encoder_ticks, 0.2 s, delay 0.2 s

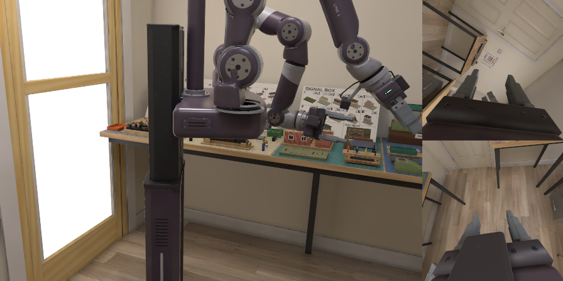R joints 12 1 30 124 0 -18 -1, 460 -275 327, 66 -14 -73, -21 -98 0, 60. L joints -30 23 75 96 0 -100 -68, 407 -15 250, 86 -50 -7, 24 29 93, 60. Torso joints 830. Base. Camera -24 -1143 507, 1 97 -26, 100 -1 3
2184,2062,2390,3458,2053,1845,2040,60,1701,2308,2902,3143,2051,908,1271,60,830,0,0,2048

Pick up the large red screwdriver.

2184,2064,2391,3458,2054,1844,2039,60,1703,2309,2902,3142,2049,908,1271,60,830,48,-21,2127
